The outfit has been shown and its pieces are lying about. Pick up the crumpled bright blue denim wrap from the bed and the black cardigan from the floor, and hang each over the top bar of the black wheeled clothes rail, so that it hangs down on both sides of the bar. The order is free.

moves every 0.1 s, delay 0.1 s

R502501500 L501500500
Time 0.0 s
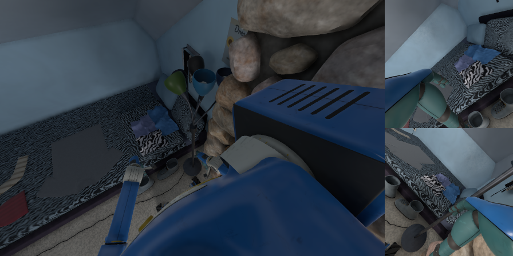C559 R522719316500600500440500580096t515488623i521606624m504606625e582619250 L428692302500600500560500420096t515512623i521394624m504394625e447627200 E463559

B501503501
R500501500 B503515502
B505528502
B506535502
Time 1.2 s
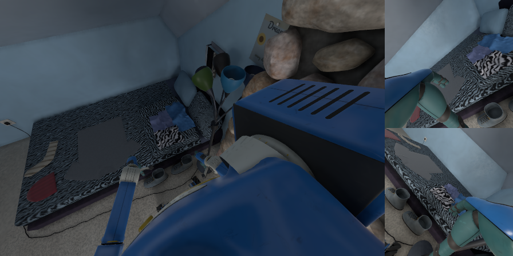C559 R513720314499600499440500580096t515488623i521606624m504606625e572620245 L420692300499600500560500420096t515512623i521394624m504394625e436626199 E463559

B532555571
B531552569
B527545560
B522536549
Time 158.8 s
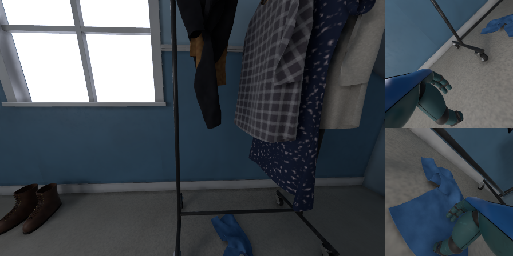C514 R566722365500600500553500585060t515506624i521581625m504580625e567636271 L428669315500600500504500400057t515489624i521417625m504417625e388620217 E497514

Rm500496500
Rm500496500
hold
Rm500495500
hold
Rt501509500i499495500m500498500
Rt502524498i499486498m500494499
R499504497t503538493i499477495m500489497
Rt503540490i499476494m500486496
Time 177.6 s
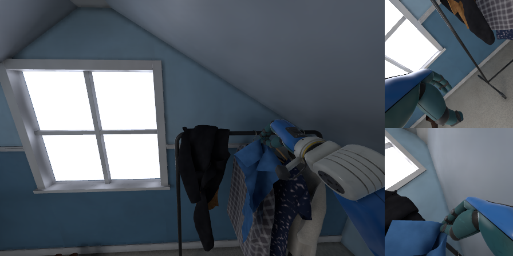C514 R564536352497554584498416554000t519541623i522553626m505544623e614597282 L428669315500600500504500400057t515489624i521417625m504417625e388620217 E497514

L500496499
hold
L500497499
hold
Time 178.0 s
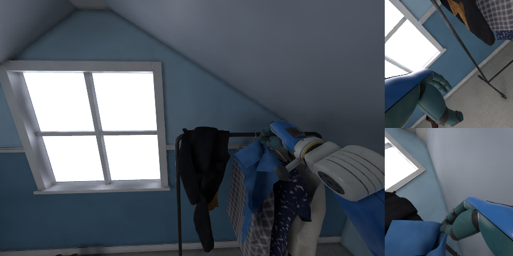C514 R564536352497554584498416554000t519541623i522553626m505544623e614597282 L428669314500600500504500400057t515489624i521417625m504417625e388620216 E497514

hold
hold
B502500500
B511498500
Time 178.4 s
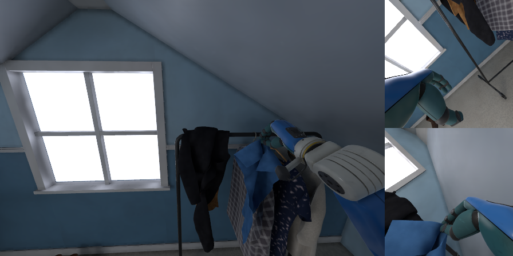C514 R564536352497554584498416554000t519541623i522553626m505544623e614597283 L428669314500600500504500400057t515489624i521417625m504417625e388620217 E497514

B524496499
B539494499
B550493499
B558491499
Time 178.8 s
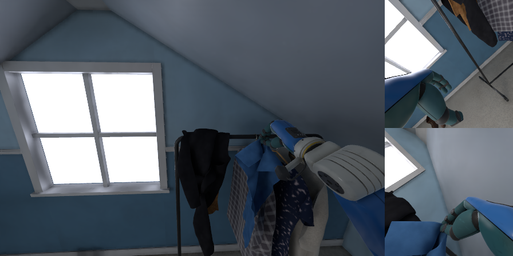C514 R564535352497554584498416554000t519541623i522553626m505544623e614597286 L428669316500600501504501400057t515489624i521417625m504417625e388620220 E497514

B562490499
B562490499
B556492499
B548493499
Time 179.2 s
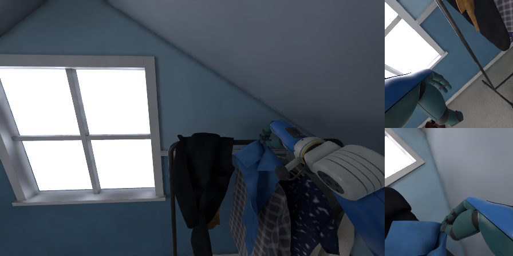C515 R564536352497555584498416555000t519541623i522553626m505544623e614596283 L428670314500600500504500400057t515489624i521417625m504417625e388620218 E497514

B537495499
B522497499
hold
hold
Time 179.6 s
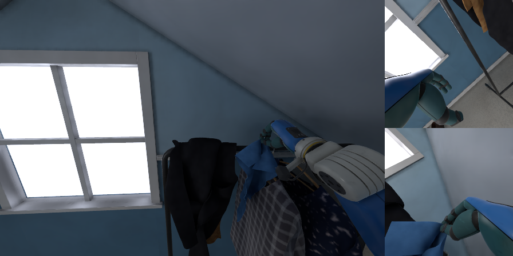C515 R564536351497555584498416555000t519541623i522553626m505544623e613596280 L427669313500600500504500400057t515489624i521417625m504417625e387619214 E497514

hold
hold
hold
hold
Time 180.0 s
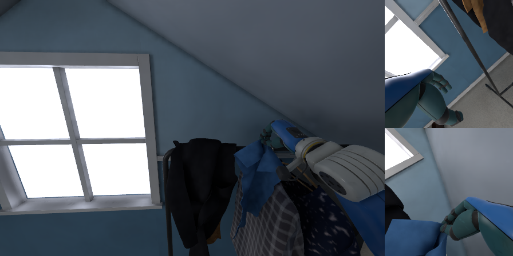C514 R564535352497554584498416554000t519541623i522553626m505544623e614597284 L428669315500600501504501400057t515489624i521417625m504417625e388620218 E497514

hold
hold
hold
hold
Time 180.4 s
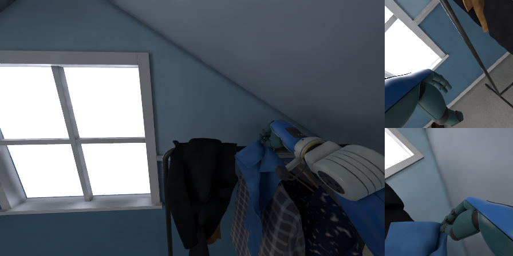C515 R564536352497555584498416555000t519541623i522553626m505544623e614596282 L428669314500600500504500400057t515489624i521417625m504417625e388620216 E497514

hold
hold
hold
hold
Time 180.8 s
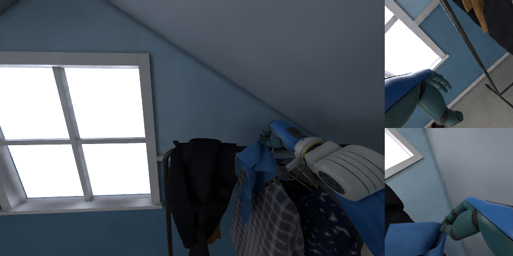C514 R564536352497554584498416554000t519541623i522553626m505544623e614597282 L428669314500600500504500400057t515489624i521417625m504417625e388620217 E497514

hold
R503491502501500500500
R507483507502500500500
R511475514
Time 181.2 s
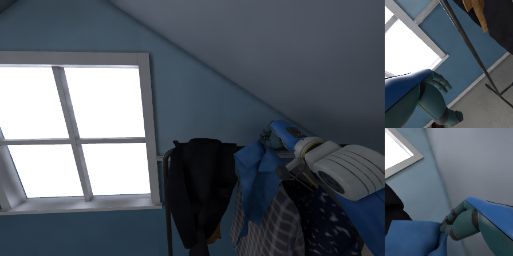C514 R564535352497554584498416554000t519541623i522553626m505544623e614596283 L428669314500600500504500400057t515489624i521417625m504417625e388620216 E497514

R512472519502499500500
R513471526500499500500
R512472532498499500500
R510476538494500500500
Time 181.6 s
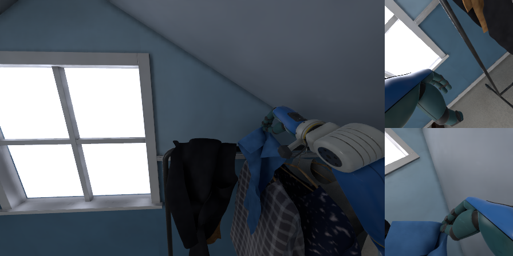C514 R569525360496553585497415553000t519541623i522553626m505544623e613589287 L428669314500600500504500400057t515489624i521417625m504417625e388620217 E497514

R507483542490500500500
R504493544487500499500
R501502543485500499500
R500511540483500499500
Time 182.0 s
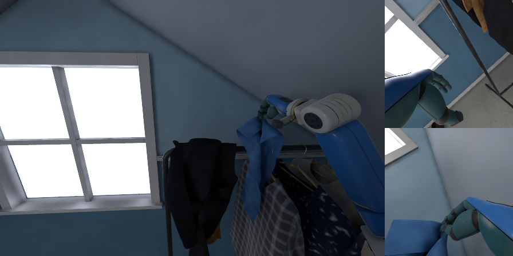C514 R572519379497566575497425566000t519542623i522553626m505544623e608574297 L428669314500600500504500400057t515489624i521417625m504417625e388620216 E497514

R499518537482500499500
R498525534481500499500
R498528531481500499500
R498529527482500499500
